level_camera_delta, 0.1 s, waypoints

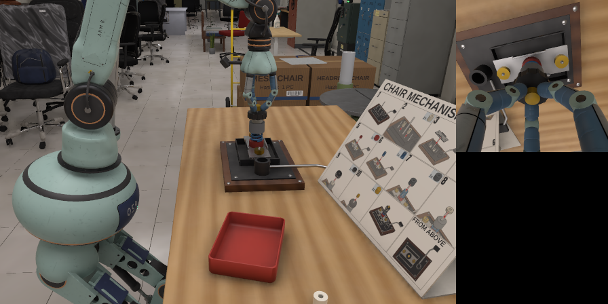R 80 293 1025, 0 100 1, 63 -1 78, 15, tips 0 -15 147, 14 8 147, -14 7 147. Base. Camera 1304, 0 39 92, 100 0 0

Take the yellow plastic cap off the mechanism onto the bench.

R500500500501500500485t500525486i473484480m526485481 B500500500
